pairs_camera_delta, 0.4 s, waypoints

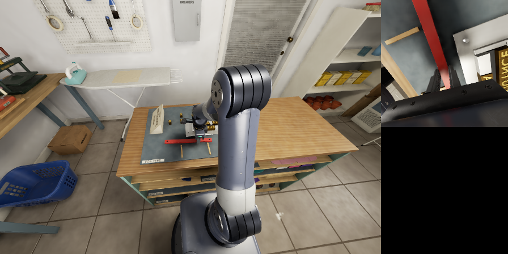R 46 76 764, 0 66 75, -5 -75 66, 21. Base. Head -6 49. Camera 655, 0 -66 -75

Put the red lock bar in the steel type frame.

position x=+53 y=-34 z=-9 rotation rx=-0.1 ry=+1.2 rz=+1.3 grip=-12 | base forward=+0 left=+0 turn_left=+0.0
